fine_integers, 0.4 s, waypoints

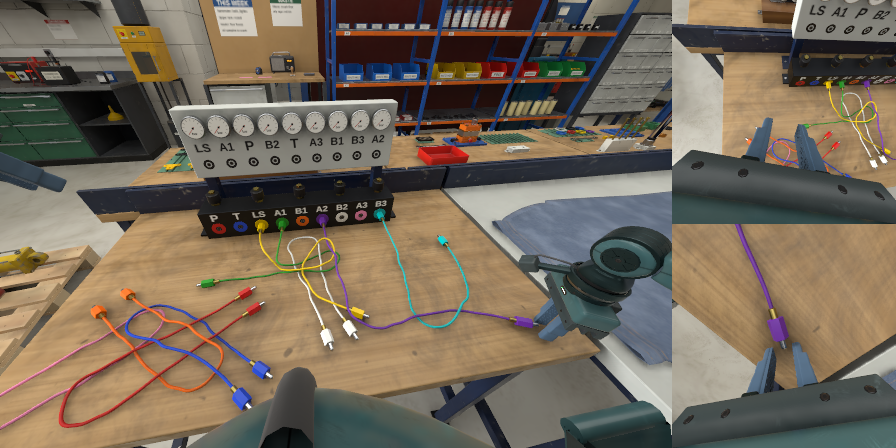R 266 -455 17, -2 0 -100, 87 -50 -2, 24. L 459 365 301, 53 -15 -83, -27 -96 0, 32. Base. Camera 114 -13 455, 77 -11 -63, -15 -99 0
26601,-45452,1708,-27132,-15639,336,2407,45864,36461,30058,29058,-3966,8796,3228,0,0,0

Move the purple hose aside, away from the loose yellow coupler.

26609,-45398,2556,-27131,-15633,330,3229,45864,36463,30055,29059,-3965,8795,3228,-10,-1,0
